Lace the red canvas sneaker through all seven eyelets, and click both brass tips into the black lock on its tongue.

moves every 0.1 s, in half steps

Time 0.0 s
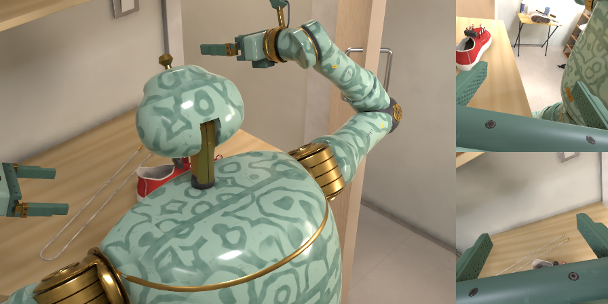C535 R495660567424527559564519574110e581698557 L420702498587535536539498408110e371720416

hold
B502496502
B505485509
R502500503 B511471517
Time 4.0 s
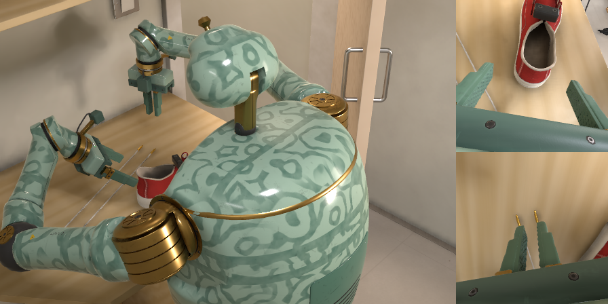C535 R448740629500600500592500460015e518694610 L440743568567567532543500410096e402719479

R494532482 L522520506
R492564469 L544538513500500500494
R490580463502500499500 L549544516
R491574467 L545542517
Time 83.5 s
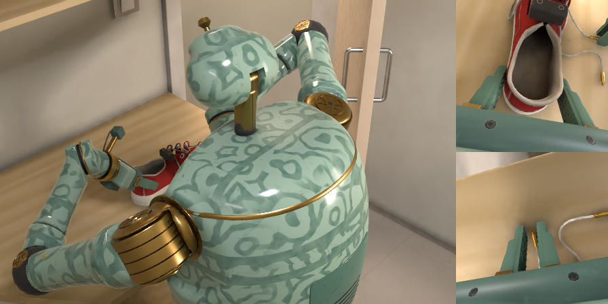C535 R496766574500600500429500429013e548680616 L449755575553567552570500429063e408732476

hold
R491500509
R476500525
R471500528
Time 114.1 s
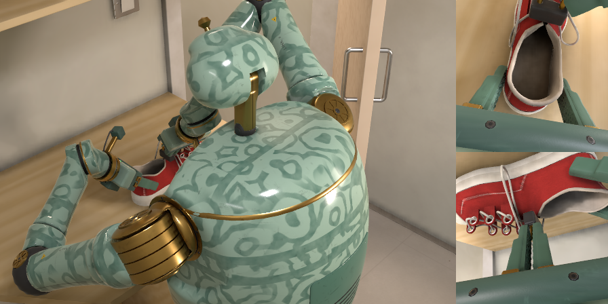C535 R464739583462578550420499440005e520649598 L449755575553567552570500429063e408732476

hold
R502500499
R502494499
R502492499
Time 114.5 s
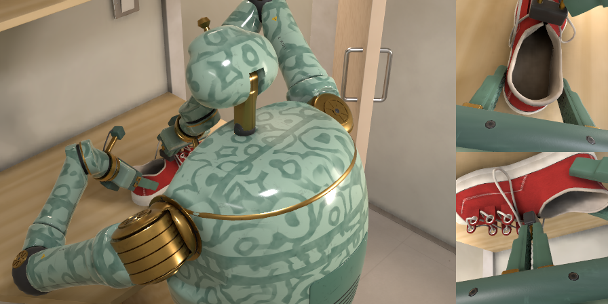C535 R464739583463579549420500440005e520649599 L449755575553567552570500429063e408732476

hold
hold
hold
hold
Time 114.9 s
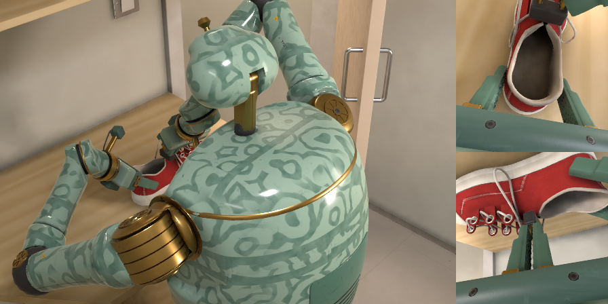C535 R464739583463579548420500440005e521649599 L449755575553567552570500429063e408732476

hold
R502498499
R502502499500502500510
R502502499502502499508
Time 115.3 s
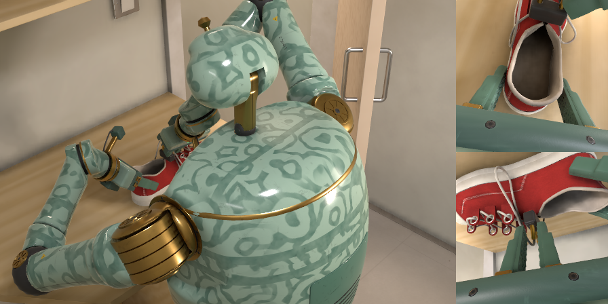C535 R464739583463579549420500440015e520649599 L449755575553567552570500429063e408732476

R502498499
R505484494
R512470486498500501540 L500498500500500500524
R519462482493502497540
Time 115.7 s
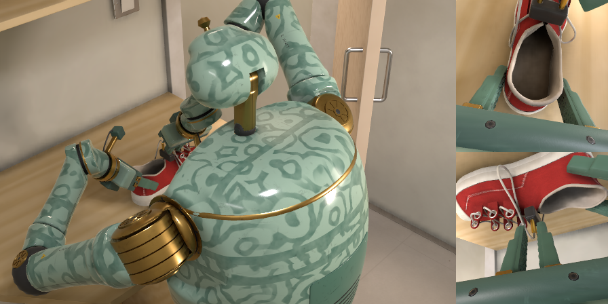C535 R465735582464580549419500441030e522647598 L449755575553567552570500429078e408732476

R523464481487504492540 L498494497
R529470482482508488540 L483476480
R534472483475512486537 L466454463
R534474483473512483500 L456442453
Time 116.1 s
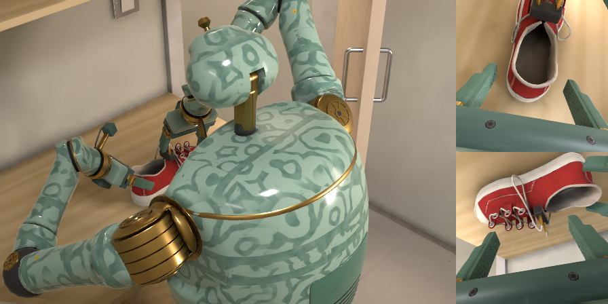C535 R472729578474588539416499446090e531644599 L444749570553567552570500429087e405730473

R534474483471512484500 L456440453
R534474483471512484500 L454440454
R536474481471512484500 L457442457
R535474480473512483500 L474464472
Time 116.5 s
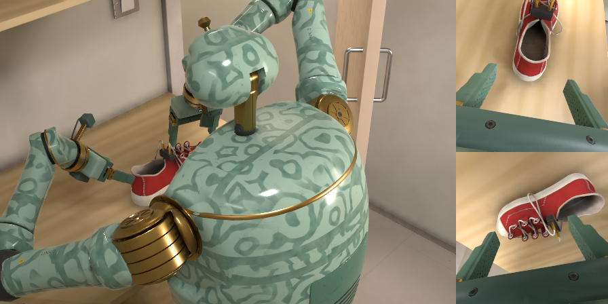C535 R479724574487597522411498454090e541645601 L435737561553567553571500429087e399723464

R532474482474512484500 L492486489
R520482490483508490500
L500498500
hold
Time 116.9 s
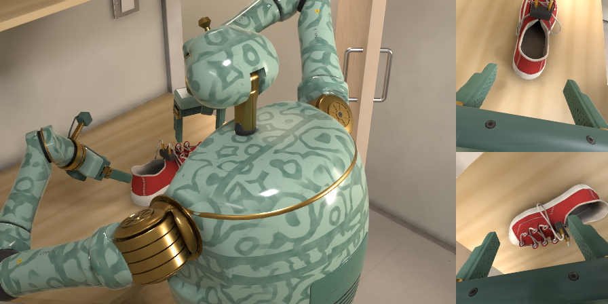C535 R482721573494599513409499458090e545646603 L434736560553567552570500429087e398722463

R500500497
hold
hold
hold
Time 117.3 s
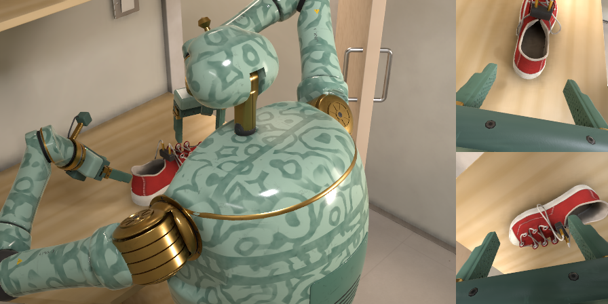C535 R482721573494599513409500458090e545646603 L434736560553567552570500429087e398722463

hold
L502500499
hold
hold
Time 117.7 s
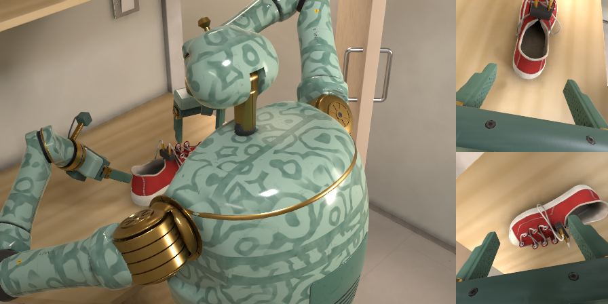C535 R482721573494599513409500458090e545646603 L434736560553567552570500429087e398722463

done
